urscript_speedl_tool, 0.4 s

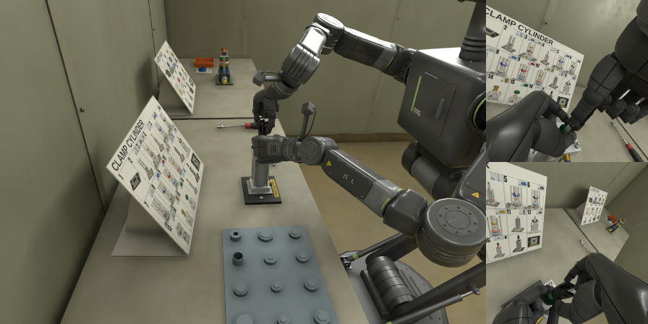R 67 387 821, -2 100 -3, -52 1 86, 20, tips 15 23 124, 15 71 125, 6 43 74, -10 40 66, -21 39 59. L 67 434 816, -8 42 90, 100 0 9, 2, tips 15 -34 124, 16 -58 125, 6 -45 63, -10 -43 56, -22 -42 51. Base. Camera 614, 1 53 85, 100 -2 0

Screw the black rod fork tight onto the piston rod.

speedl(in_tool([0.003, 0.000, 0.002, 0.00, 0.00, -1.34]), a=5) # right
rq_move(203) # right
set_thumb([0.000, 0.000, 0.000]) # right
set_index([0.000, 0.000, 0.000]) # right
set_middle([0.000, 0.000, 0.000]) # right
set_ring([0.000, 0.000, 0.000]) # right
set_little([0.000, 0.000, 0.000]) # right
speedl(in_tool([0.000, 0.000, 0.000, 0.00, 0.00, 0.00]), a=5) # left
rq_move(255) # left
set_thumb([0.000, 0.000, 0.000]) # left
set_index([0.000, 0.000, 0.000]) # left
set_middle([0.000, 0.000, 0.000]) # left
set_ring([0.000, 0.000, 0.000]) # left
set_little([0.000, 0.000, 0.000]) # left
set_base([0.000, 0.000, 0.000])
